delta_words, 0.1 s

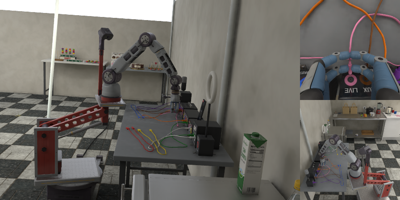R 224 575 2214, 3 100 2, -2 -2 100, 0, tips 18 -7 132, 18 7 131, -18 10 131, -18 -11 131. Base. Camera 1420, 1 21 98, 100 -7 0

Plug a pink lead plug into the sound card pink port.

R right 7 away 1 tipleft 1t500518484i500472477m500473479r500527479 B500500500
